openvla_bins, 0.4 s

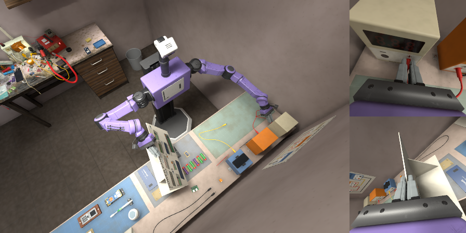R -102 218 979, 58 78 24, -80 48 37, 7. L 783 32 1388, 48 83 29, -81 55 -22, 11. Base. Camera 1363, -5 -43 -90

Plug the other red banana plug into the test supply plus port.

128 128 128 128 128 128 1 129 130 129 128 128 128 0 128 128 128
